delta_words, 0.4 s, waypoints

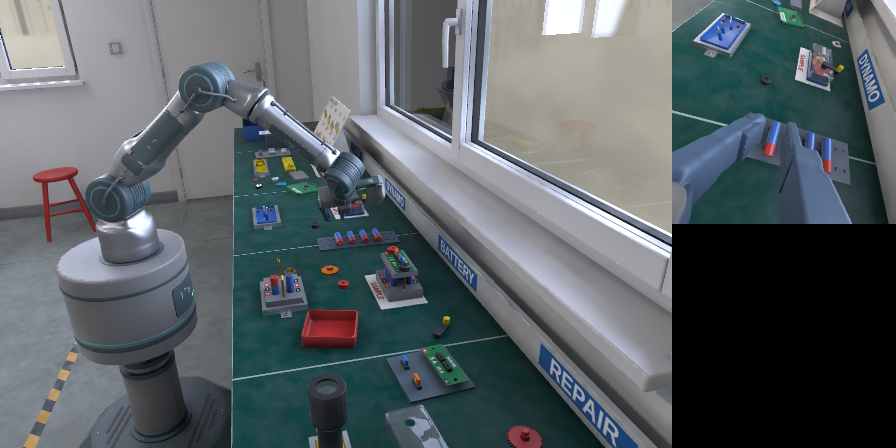R -15 524 1312, -7 70 71, 99 -6 15, 24. Base. Camera 629, -2 39 92, 100 5 0

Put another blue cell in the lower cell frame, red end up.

R right 5 down 58 away 12 tipaway 4 cw 1 tipleft 2 B500500500
